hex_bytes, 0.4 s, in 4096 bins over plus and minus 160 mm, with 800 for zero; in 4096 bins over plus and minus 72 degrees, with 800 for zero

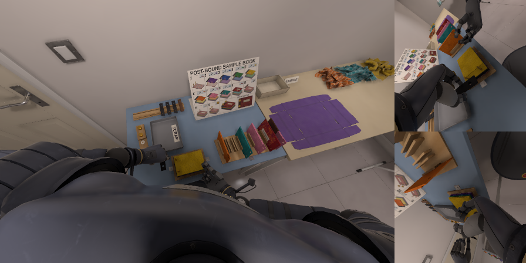R 39 622 143, -64 -16 75, -8 99 14, 17, tips 15 31 124, 23 62 125, 6 63 125, -9 40 66, -21 39 59. L -169 624 165, -4 98 17, -96 1 -26, 10, tips 15 -29 124, 16 -65 125, 7 -43 68, -10 -41 61, -21 -41 55. Base. Head 13 63. Camera 736, 0 89 45, 100 0 0

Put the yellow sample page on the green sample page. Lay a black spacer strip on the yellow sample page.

7F67979CA87959C8DAD3E8008008008008008008008008008008008008008008009265937B3800800800FFF800800800800800800800800800800800800800800800800800800800800
